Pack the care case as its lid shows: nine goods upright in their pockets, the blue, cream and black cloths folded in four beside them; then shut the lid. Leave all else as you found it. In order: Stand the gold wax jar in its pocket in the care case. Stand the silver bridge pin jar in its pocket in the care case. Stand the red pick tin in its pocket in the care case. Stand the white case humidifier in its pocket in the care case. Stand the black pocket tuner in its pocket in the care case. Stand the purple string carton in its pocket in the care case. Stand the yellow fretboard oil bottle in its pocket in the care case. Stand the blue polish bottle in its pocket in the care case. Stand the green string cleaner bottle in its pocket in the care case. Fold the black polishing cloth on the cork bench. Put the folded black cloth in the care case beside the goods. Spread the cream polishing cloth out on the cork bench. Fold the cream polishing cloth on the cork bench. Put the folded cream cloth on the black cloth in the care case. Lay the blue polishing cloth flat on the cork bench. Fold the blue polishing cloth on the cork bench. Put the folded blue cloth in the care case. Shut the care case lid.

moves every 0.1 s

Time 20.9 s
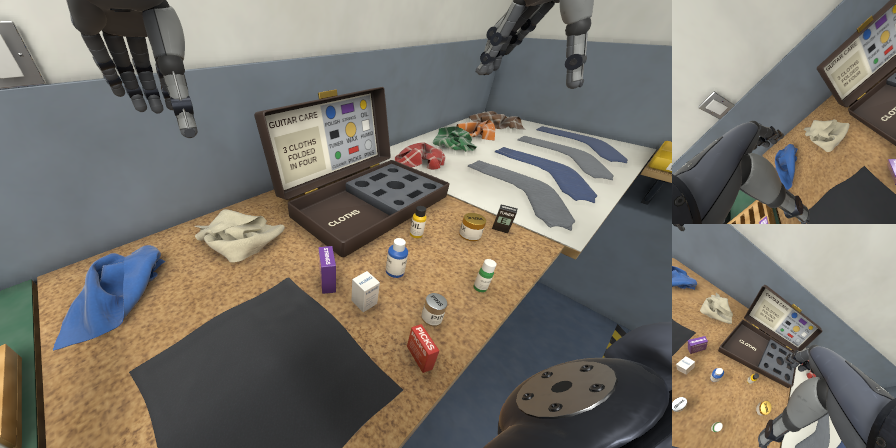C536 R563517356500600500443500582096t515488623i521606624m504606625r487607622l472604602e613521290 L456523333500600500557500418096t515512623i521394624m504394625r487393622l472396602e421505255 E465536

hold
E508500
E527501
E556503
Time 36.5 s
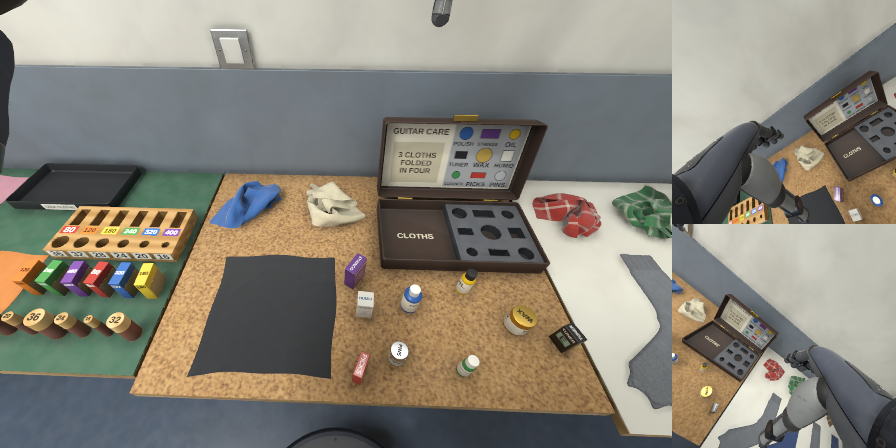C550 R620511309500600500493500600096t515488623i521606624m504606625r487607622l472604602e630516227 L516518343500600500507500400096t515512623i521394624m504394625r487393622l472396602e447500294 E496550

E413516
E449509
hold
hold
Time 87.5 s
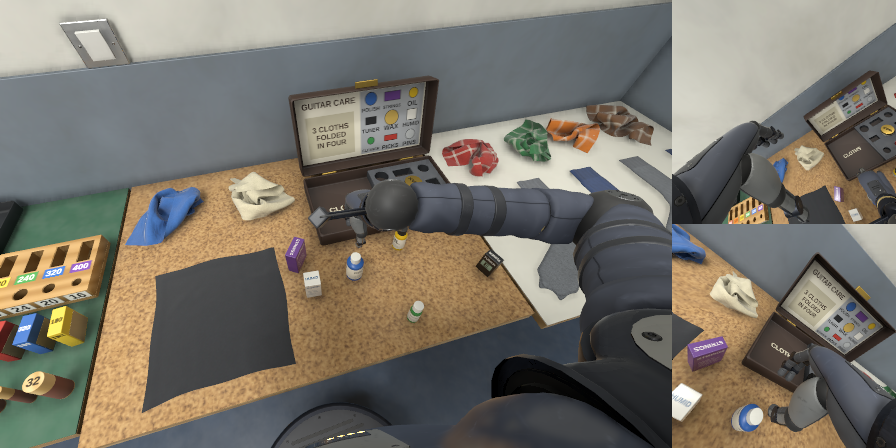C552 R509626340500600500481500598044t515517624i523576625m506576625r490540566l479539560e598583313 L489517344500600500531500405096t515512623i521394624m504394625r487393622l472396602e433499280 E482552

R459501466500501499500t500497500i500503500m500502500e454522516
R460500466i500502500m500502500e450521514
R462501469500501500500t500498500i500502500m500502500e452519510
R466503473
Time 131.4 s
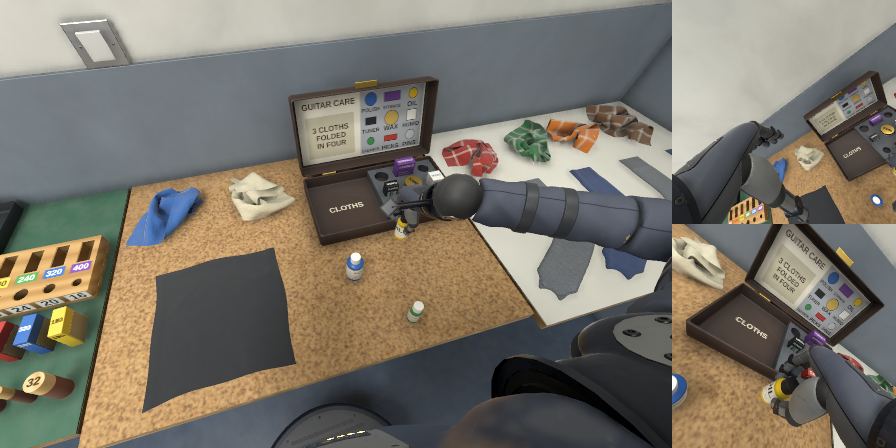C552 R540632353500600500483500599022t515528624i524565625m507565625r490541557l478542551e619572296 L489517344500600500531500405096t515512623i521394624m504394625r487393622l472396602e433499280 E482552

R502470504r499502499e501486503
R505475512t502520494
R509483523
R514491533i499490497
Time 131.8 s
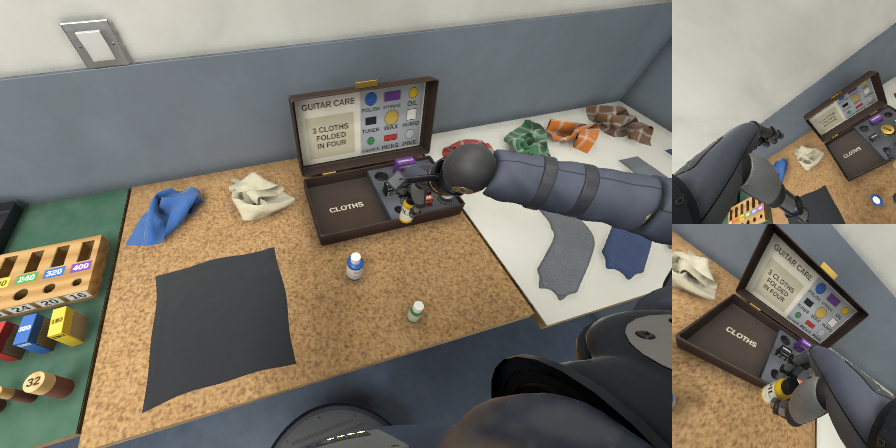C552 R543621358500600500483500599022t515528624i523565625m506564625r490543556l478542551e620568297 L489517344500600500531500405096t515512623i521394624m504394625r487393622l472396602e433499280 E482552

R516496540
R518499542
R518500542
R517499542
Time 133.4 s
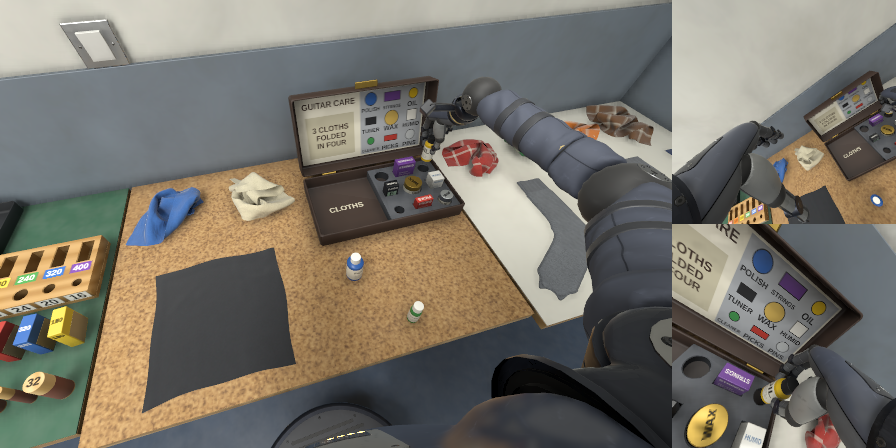C552 R566627415500600500483500599022t515528624i524565625m506564625r490543556l478542551e598574316 L489517344500600500531500405096t515512623i521394624m504394625r487393622l472396602e433499280 E482552

R500518500
R500515500
R499512499
R500507499
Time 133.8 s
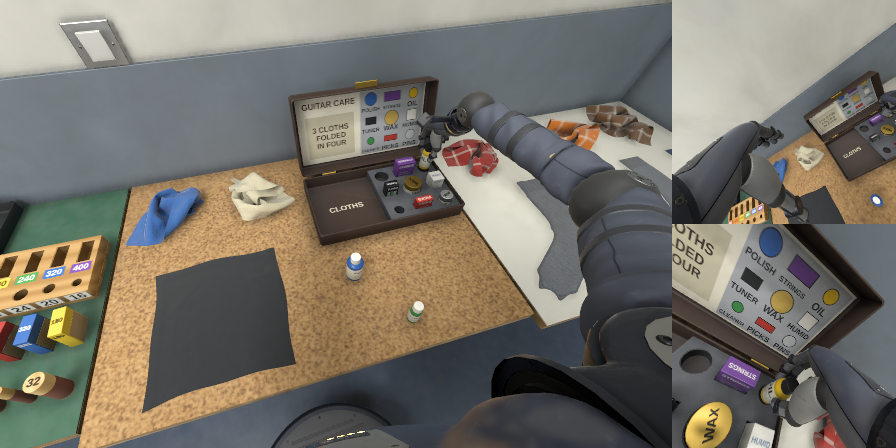C552 R566634415500600500483500599022t515528624i524565625m506564625r490543556l478542551e597577316 L489517344500600500531500405096t515512623i521394624m504394625r487393622l472396602e433499280 E482552

hold
R500500500
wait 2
R500500501
R501501502
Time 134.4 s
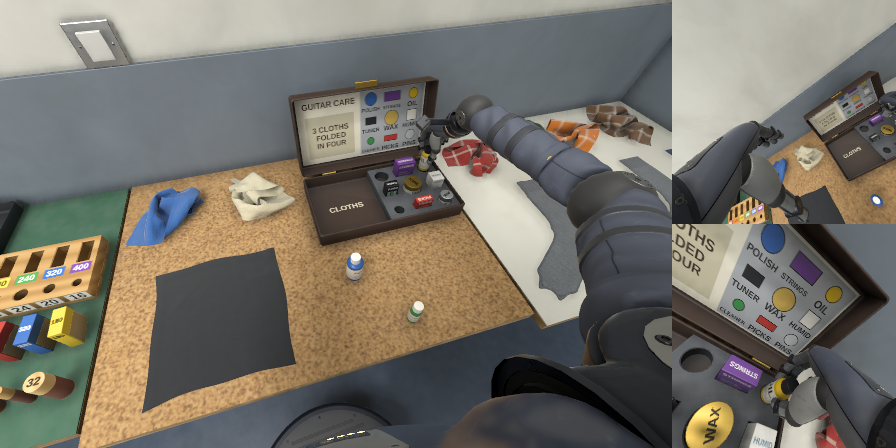C552 R566635415500600500483500599022t515528624i524565625m506564625r490543556l478542551e596577316 L489517344500600500531500405096t515512623i521394624m504394625r487393622l472396602e433499280 E482552

hold
R500501501t500520494i498490497
R500504500
R500506500
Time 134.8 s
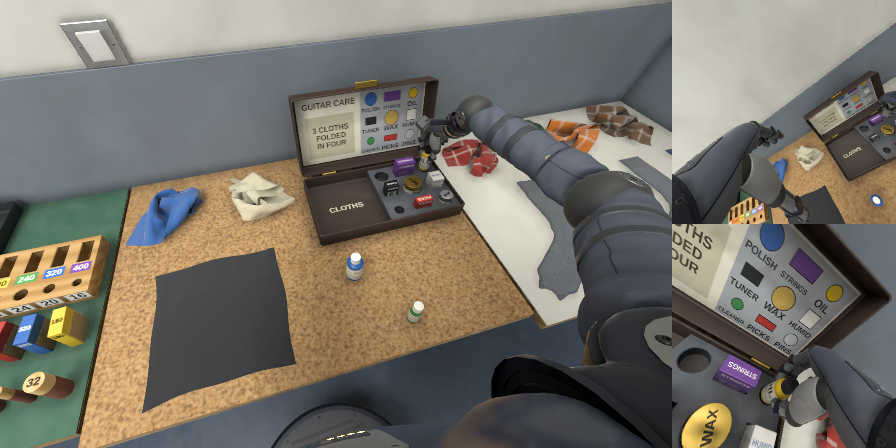C552 R566636416500600500483500599022t515528624i524565625m506564625r490543556l478542551e595578317 L489517344500600500531500405096t515512623i521394624m504394625r487393622l472396602e433499280 E482552

R500507500
R499507500
R500508499
R500508499
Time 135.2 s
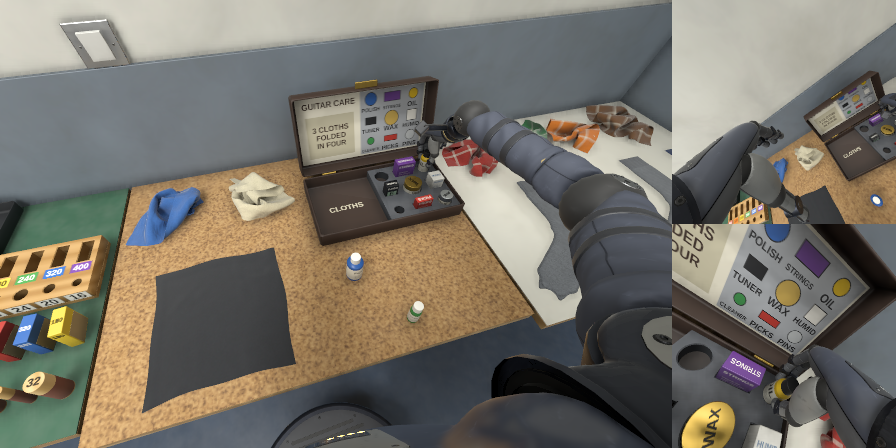C552 R566639416500600500483500599022t514528624i524565625m506564625r490543556l478542551e595579317 L489517344500600500531500405096t515512623i521394624m504394625r487393622l472396602e433499280 E482552

R500507500
R500506500
R500504500
hold
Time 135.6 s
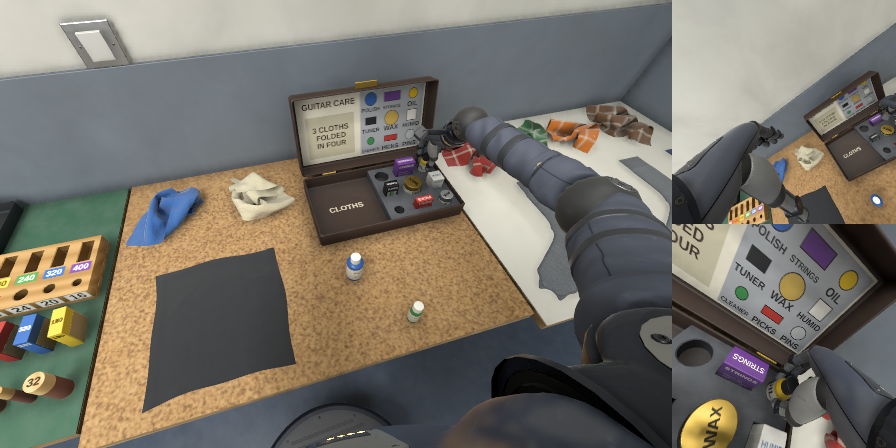C552 R566642416500600500483500599022t514528624i524565625m506564625r490543556l478542551e594580317 L489517344500600500531500405096t515512623i521394624m504394625r487393622l472396602e433499280 E482552

hold
hold
Rt501510498i499495499m500494498
Rt500501500i500499500m500499500
Rt500499500i500502500m500502500
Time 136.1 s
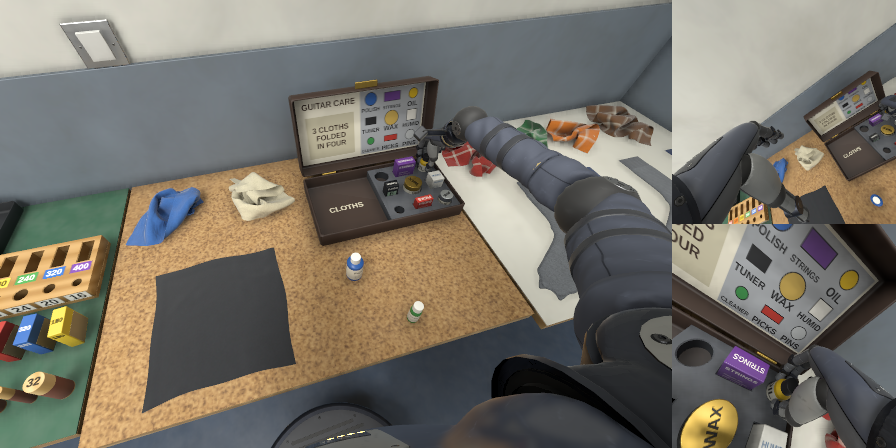C552 R566642416500600500483500599024t514526625i524565625m506565626r490543556l478542551e594580317 L489517344500600500531500405096t515512623i521394624m504394625r487393622l472396602e433499280 E482552

Rt500498500i500503500m500503500
Rt500497500i500504500m500504500
Rt500494500i500507500m500508500r500499502l500499501
Ri500505500m500506500r501497503l500500503
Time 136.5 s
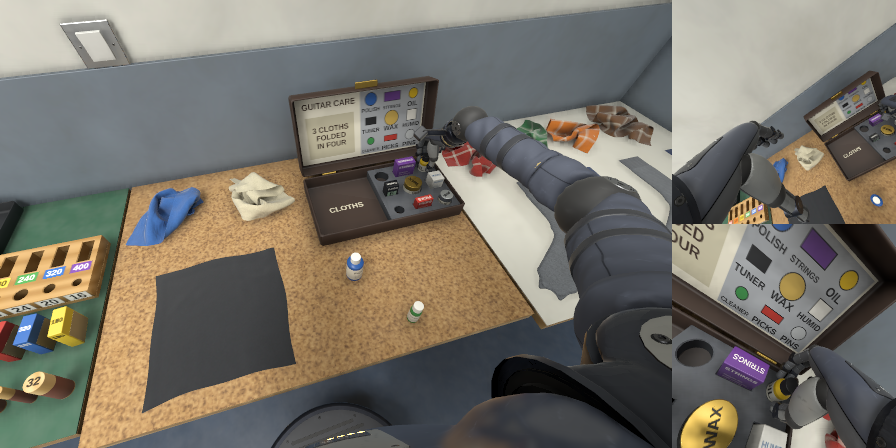C552 R566642416500600500483500599035t514521625i524572625m506572626r490542557l478541552e594580317 L489517344500600500531500405096t515512623i521394624m504394625r487393622l472396602e433499280 E482552

Rt501497500r500498506l500499503
Ri500501500r500499504l501498506
Rr500500503
Rr500500502l500500503
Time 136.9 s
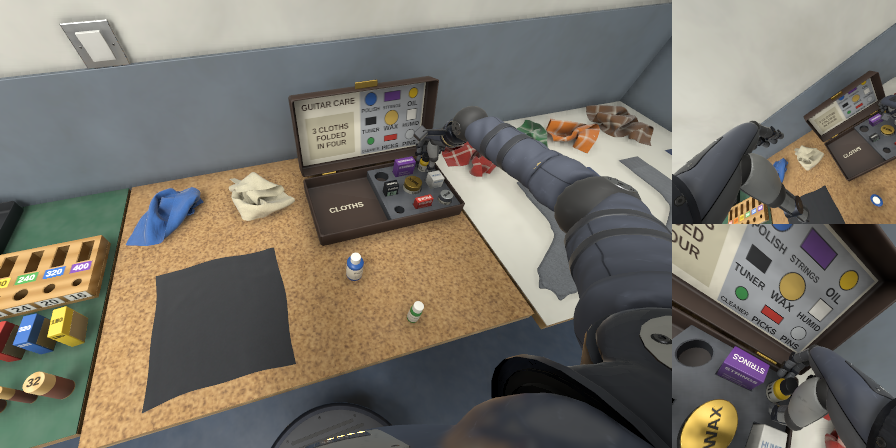C552 R566642416500600500483500599039t515520625i524573625m506574626r490540562l478539558e594580317 L489517344500600500531500405096t515512623i521394624m504394625r487393622l472396602e433499280 E482552

Rr500500502l500500502
Rr500500502
Rr500500502
Rr500500502l501500501
R500496499
R500489499r500500501
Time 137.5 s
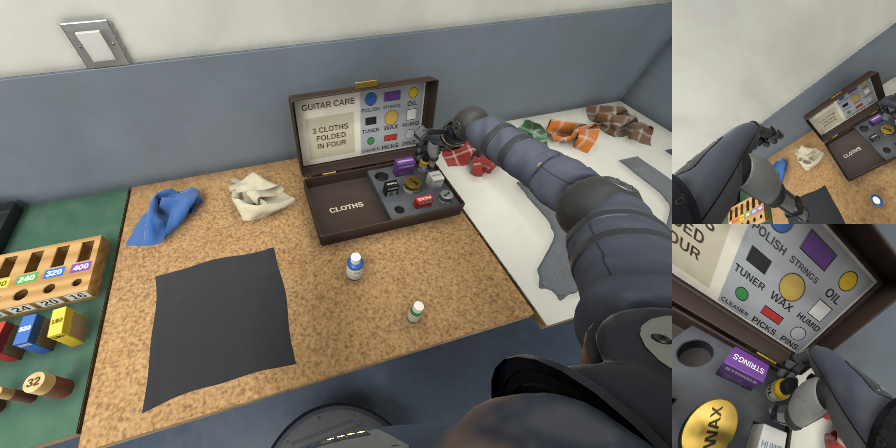C552 R566641416500600500483500599039t515520625i524573625m506574626r490540566l479539560e594580317 L489517344500600500531500405096t515512623i521394624m504394625r487393622l472396602e433499280 E482552

R500480500i500501500m500501500
R500472500
R498468498
R495468494
